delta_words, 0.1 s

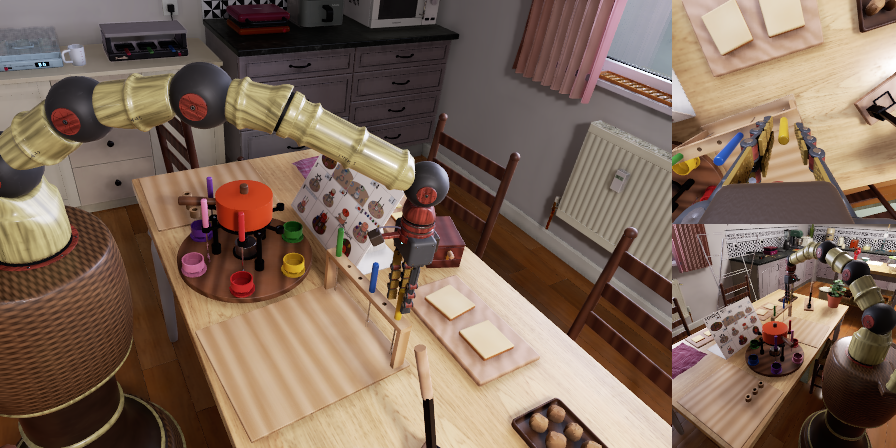R 194 731 790, 0 100 0, 25 0 -97, 34. Base. Camera 927, 4 57 82, 100 -7 0

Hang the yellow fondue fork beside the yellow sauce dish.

R down 8 tipaway 0 close 34 B500500500
